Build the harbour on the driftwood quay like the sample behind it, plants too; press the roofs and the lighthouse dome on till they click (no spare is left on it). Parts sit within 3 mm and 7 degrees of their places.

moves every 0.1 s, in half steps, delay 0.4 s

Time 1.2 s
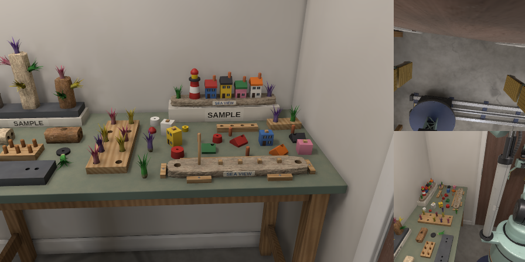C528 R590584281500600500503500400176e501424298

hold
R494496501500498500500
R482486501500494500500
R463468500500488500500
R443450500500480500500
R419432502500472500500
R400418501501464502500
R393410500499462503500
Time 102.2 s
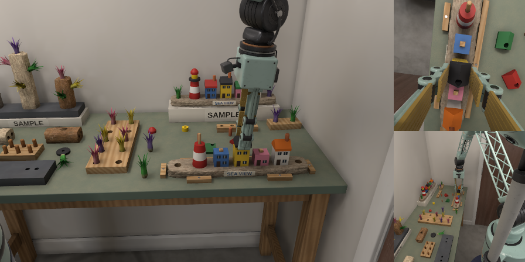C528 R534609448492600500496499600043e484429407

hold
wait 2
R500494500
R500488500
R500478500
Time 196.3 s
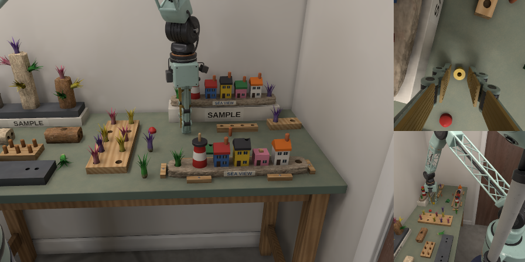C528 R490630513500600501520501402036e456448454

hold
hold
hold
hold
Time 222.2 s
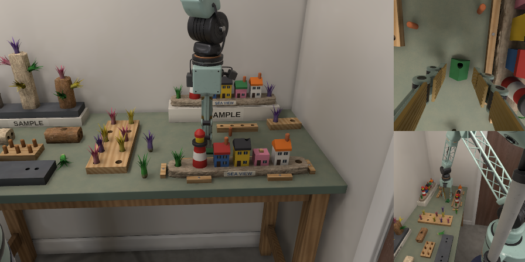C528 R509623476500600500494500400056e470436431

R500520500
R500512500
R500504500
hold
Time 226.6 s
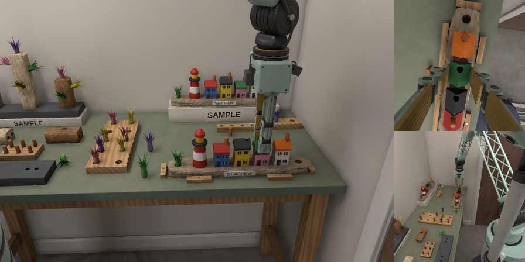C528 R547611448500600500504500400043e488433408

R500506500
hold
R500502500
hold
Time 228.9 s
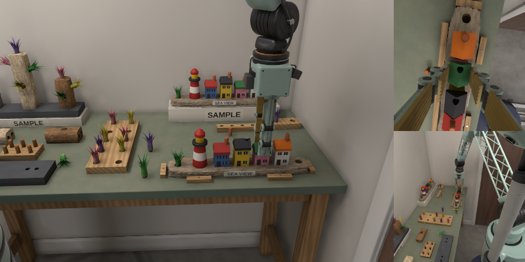C528 R547614448500600500504500400043e489434408

R500500500
R500502500
R500506500
R500506500
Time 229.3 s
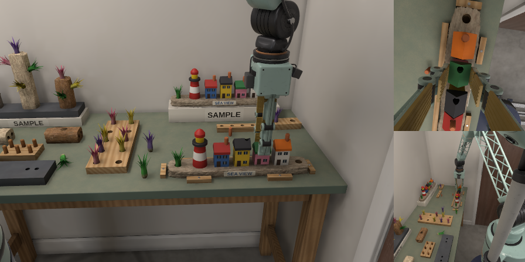C528 R547613448500600500504500400043e489434408

R500506500
hold
hold
hold
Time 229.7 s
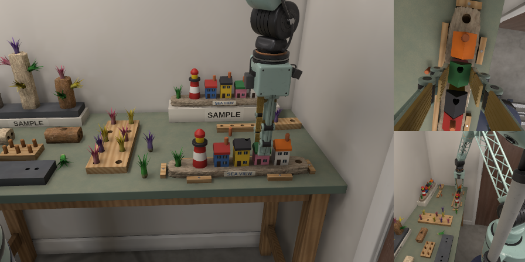C528 R547614448500600500504500400043e489434408

R500500500501500502511
hold
R500500500500500500500
hold
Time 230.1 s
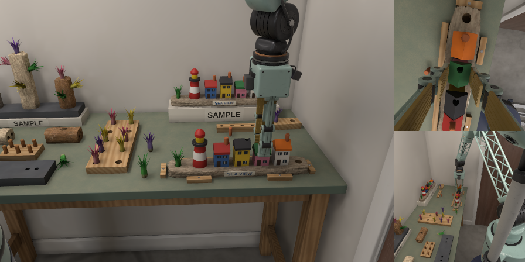C528 R547614448500600500504500400043e489435408

hold
hold
hold
hold
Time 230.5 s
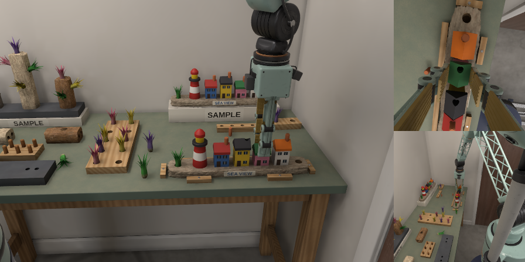C528 R547614448500600500504500400043e490435408

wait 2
R500494500500500500496
R500484500
R500468500
R500454504
R495444516
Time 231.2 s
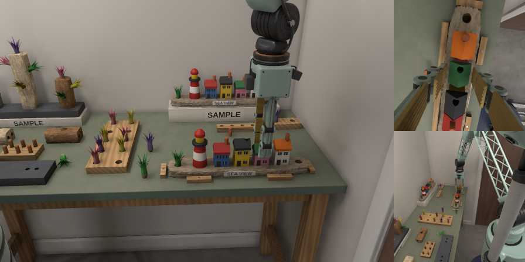C528 R547614448500600500504500400054e490435408

R490446531
R484466550
R481492564498502501500
R480524566
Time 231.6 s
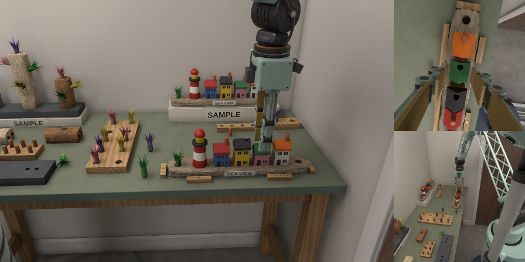C528 R547608449500600501504501400050e487431406

R482544558
R487550539
R492548523
R498534508
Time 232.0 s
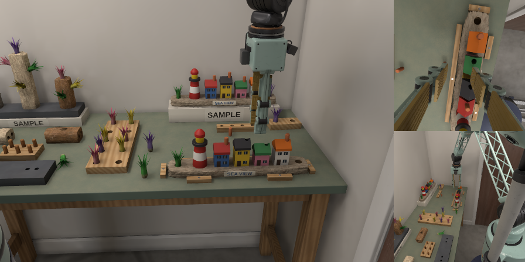C528 R544600458500600500504500400050e481429410

R498520501
R500506500
hold
hold
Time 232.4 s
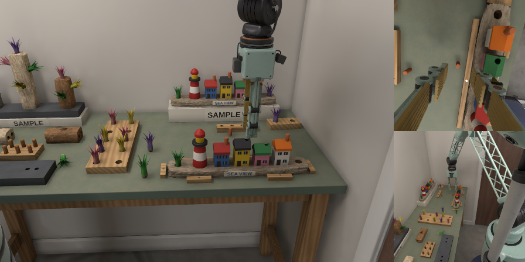C528 R541610468500600499503499400050e483436419

hold
R500502500500500500474
hold
R500500500
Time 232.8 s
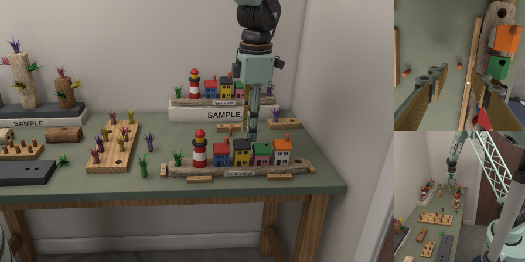C528 R541613468500600500503500400050e484437419

hold
hold
hold
R500504500
R501510497502502499500
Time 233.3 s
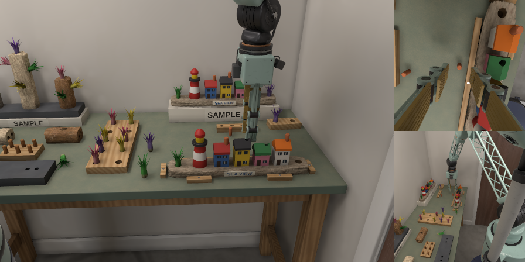C528 R541613468500600500503500400040e484437419

R501522497
R499534498
R499544503
R500548500
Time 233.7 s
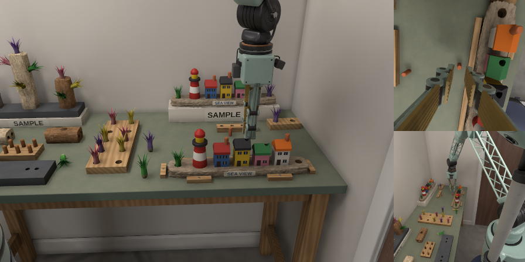C528 R541613468500600500503500400024e484437420

R500538500
R500526500
R500512500
R500504500
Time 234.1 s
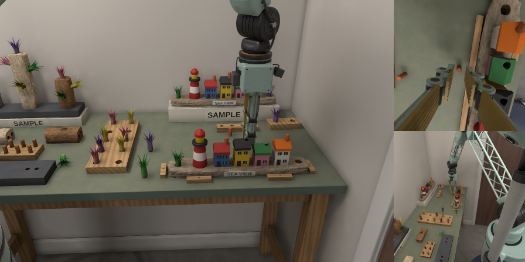C528 R541620468500600500502500400024e487441421

hold
hold
hold
R500500500500500500476
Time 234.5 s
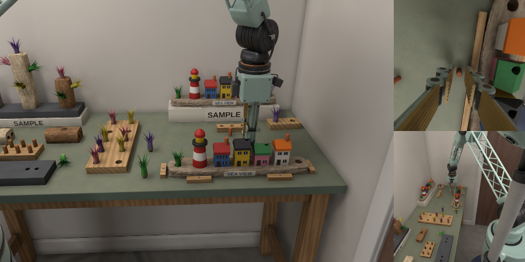C528 R541626468500600500502500400024e489445423

hold
hold
hold
hold
hold
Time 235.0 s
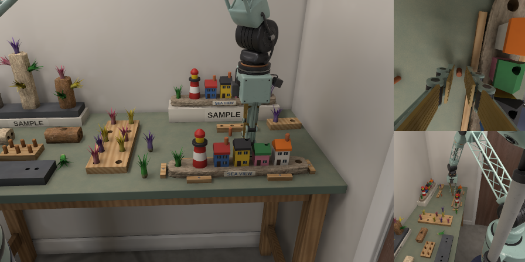C528 R541626468500600500502500400019e489445423

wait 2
R500492500
R500484500
R500468500
R499454498
R496436489
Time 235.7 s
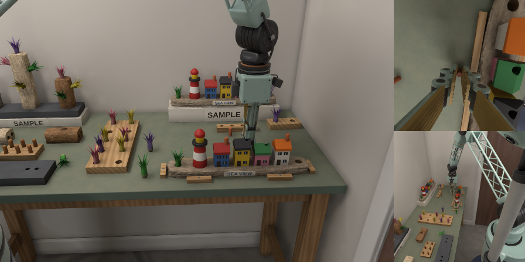C528 R541626468500600500502500400010e489445423

R494426478
R491420459
R485424444499498503500
R483434436
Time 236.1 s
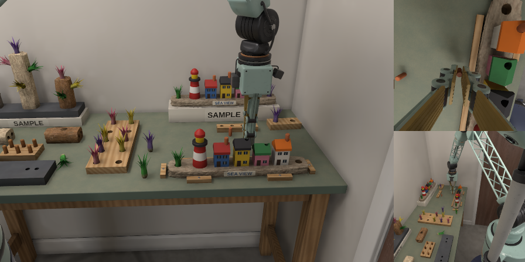C528 R541618467501600501502501400010e486441421

R484450435497498502500
R487472448
R490490466
R496506484
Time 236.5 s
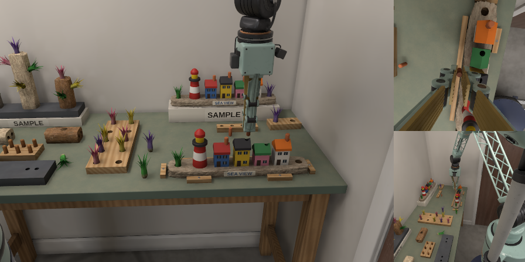C528 R538600456501600502503502400010e477425408

R500512496
R502510499
R500504500
hold
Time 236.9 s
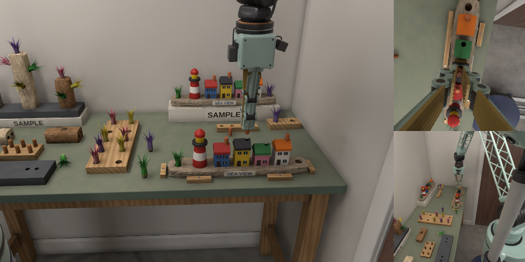C528 R536596448501600501504501400010e475420403

hold
R500502500
R501506502
R501514502
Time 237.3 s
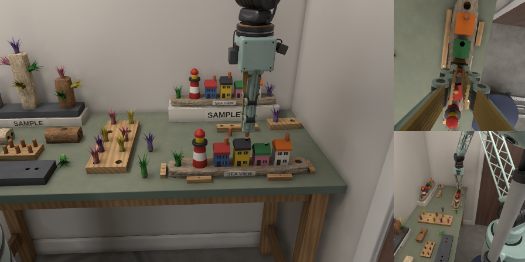C528 R536597448500600500504500400010e476421403

R500518500
R500520500
R500518500
R500514500
R500510500
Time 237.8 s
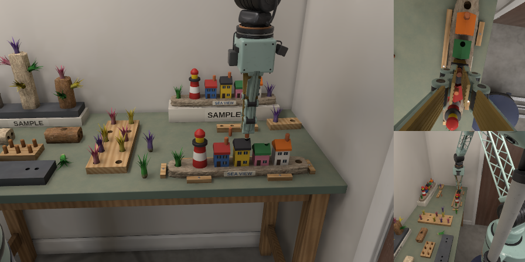C528 R536599448500600500504500400010e477422404

hold
hold
hold
R500500500500500500512
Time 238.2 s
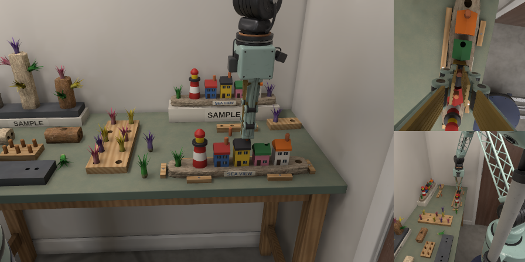C528 R536603448500600500504500400010e479424405

hold
hold
hold
hold
hold
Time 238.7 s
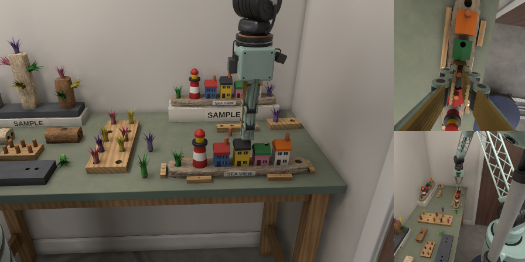C528 R536603448500600500504500400012e479424406

R500492500
R500482500
R499464503500498500500
R499450507500494500500
R498448522500484500500
R497458540500470500500
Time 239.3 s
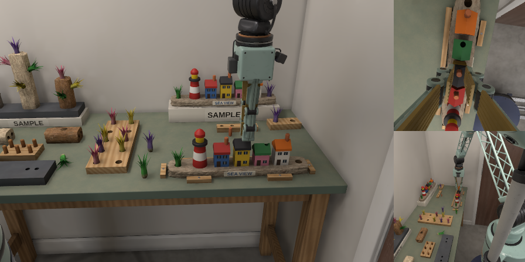C528 R536602448500600500504500400022e478423405

R495480565498452501500
R491500585498438501500
R491524599500430500500
R491542603500424500500
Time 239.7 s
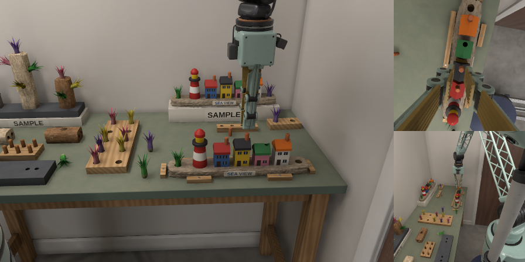C528 R536593450501600500510500400022e474419403

R490560604503422501500
R490574604503424501500
R491582599504426500500
R490582593504432500500
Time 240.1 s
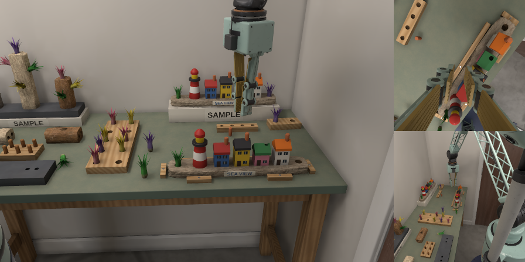C528 R534592467500600499551499414022e472424413

R493572573503446498500
R496560555505462497500
R499540531506478499500
R499526514504490500500
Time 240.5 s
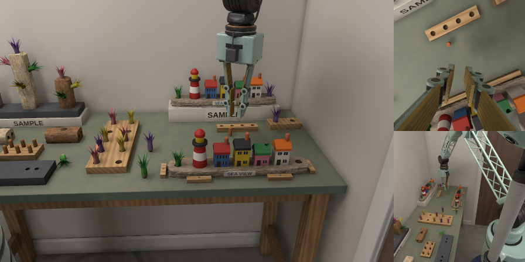C528 R532607489499600498589500455022e475438430

R499512503
hold
hold
R500500500502500499500
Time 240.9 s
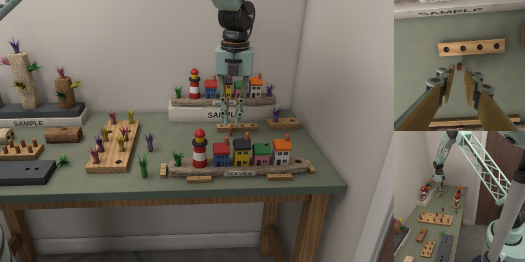C528 R531619501500600498599500484022e477450440

hold
hold
R498502501
R498506501
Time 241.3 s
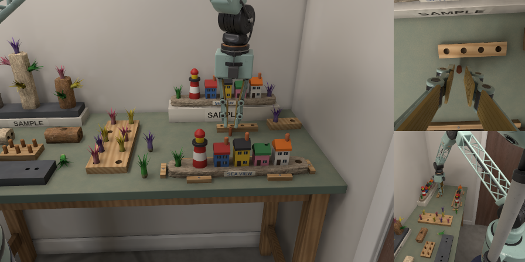C528 R531621502500600500599500486022e478451440

R500512500
R500516500
R500518500
R500516500
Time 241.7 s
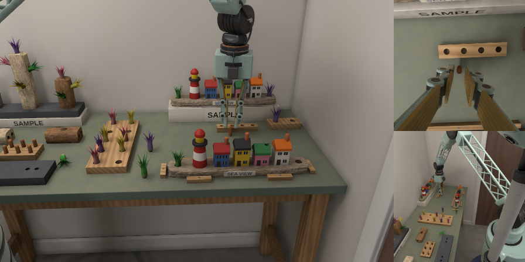C528 R531621502500600500599500486022e477451440

R500512500
R500508500
hold
hold
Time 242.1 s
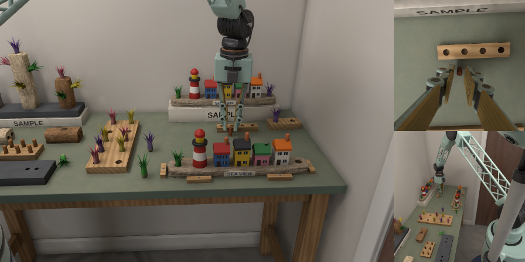C528 R530625502500600500599500486022e478453442

hold
R500500500500500500477
hold
hold
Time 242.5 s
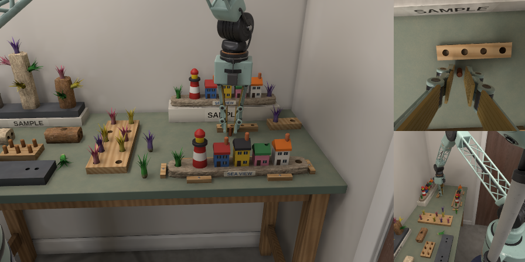C528 R530626502500600500599500486022e479454442

hold
hold
hold
hold
hold
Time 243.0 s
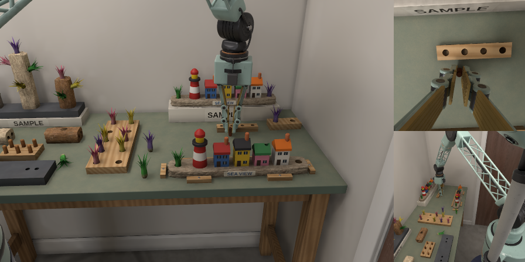C528 R530626502500600500599500486010e479454442

R500490500
R503478496502502499500
R506460483500512500500
R513444465500526500500
R521426443499542503500
R528416423499558503500
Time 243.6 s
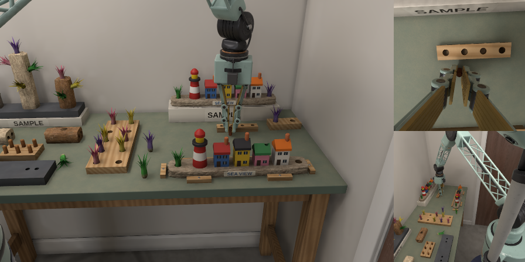C528 R531625502500600500599500485010e479453442

R536424404499570503500
R539440393497576502500
R540462391497580502500
R538480392497580502500
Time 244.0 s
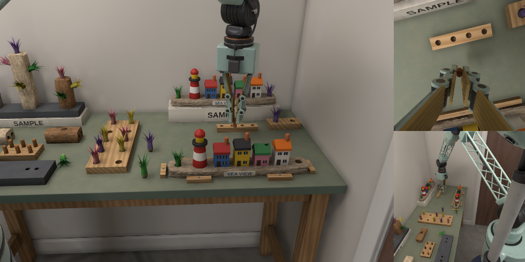C528 R534611493501600501592500462010e477444434

R538492396497576502500
R535500403497570502500
R528504423496556500500
R522508444496540500500
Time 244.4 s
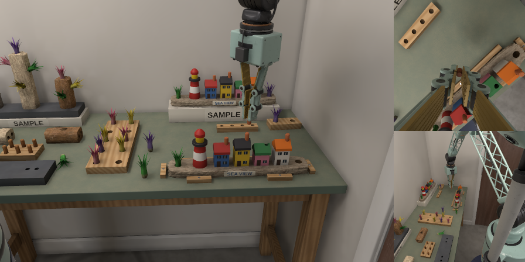C528 R542600470501600502557502418010e479431417

R512512468496524500500
R506516485497510499500
R501510497
hold
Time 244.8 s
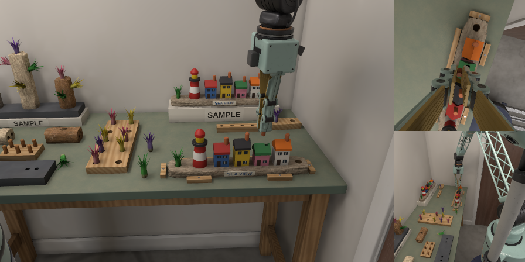C528 R549600451500600502512502401010e484428405

hold
hold
R500504500
R500508500
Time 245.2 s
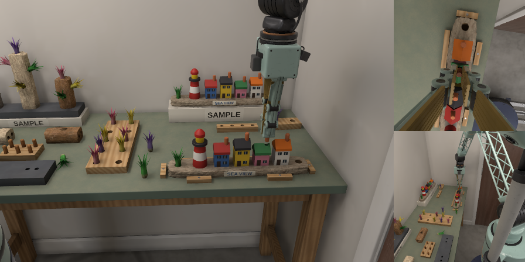C528 R551602449500600500505500400010e486429404

R500514500
R500518500
R500520500500502500500
R500520500
